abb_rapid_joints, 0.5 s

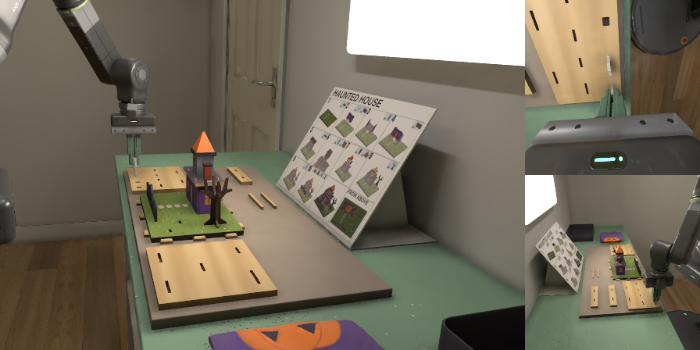R joints -33 45 99 0 37 133, 465 190 55, 0 0 -100, -99 17 0, 3. Torso joints 477. Base. Camera 165 -1072 366, 46 85 -26, 88 -47 4
MoveAbsJ [-33.5,44.8,98.7,-0.1,36.6,133.3], vmax, fine, tool0;
g_MoveTo 3.3;
Set_torso [477.2];
Set_base [0.0,0.0,0.0];

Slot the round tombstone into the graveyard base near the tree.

MoveAbsJ [-33.4,42.7,98.5,-0.1,38.8,133.3], vmax, fine, tool0;
g_MoveTo 0.3;
